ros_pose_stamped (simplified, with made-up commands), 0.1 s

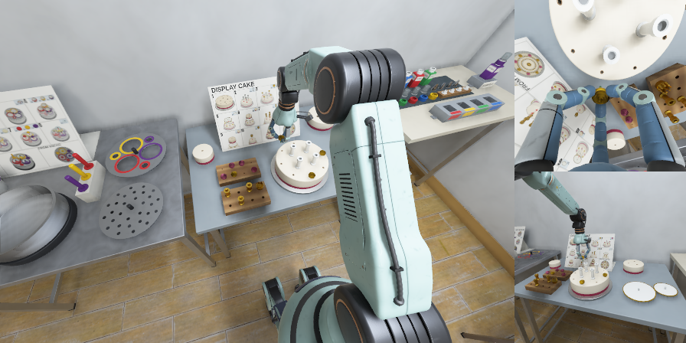R 578 -66 161, -1 0 -100, -50 86 1, 21, tips 0 -17 146, 16 9 146, -17 11 146. Base. Camera 43 191 746, 55 -15 -82, -27 -96 0
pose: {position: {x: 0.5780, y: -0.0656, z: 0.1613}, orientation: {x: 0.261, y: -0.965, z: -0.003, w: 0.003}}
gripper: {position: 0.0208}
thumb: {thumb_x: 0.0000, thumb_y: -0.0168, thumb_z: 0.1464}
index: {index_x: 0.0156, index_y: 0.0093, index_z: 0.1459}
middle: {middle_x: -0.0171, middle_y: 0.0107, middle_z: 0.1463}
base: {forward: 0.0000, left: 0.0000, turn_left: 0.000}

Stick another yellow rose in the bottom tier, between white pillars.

pose: {position: {x: 0.5909, y: -0.1128, z: 0.1534}, orientation: {x: 0.261, y: -0.965, z: -0.001, w: 0.003}}
gripper: {position: 0.0061}
thumb: {thumb_x: 0.0000, thumb_y: -0.0081, thumb_z: 0.1426}
index: {index_x: 0.0047, index_y: 0.0041, index_z: 0.1409}
middle: {middle_x: -0.0041, middle_y: 0.0037, middle_z: 0.1403}
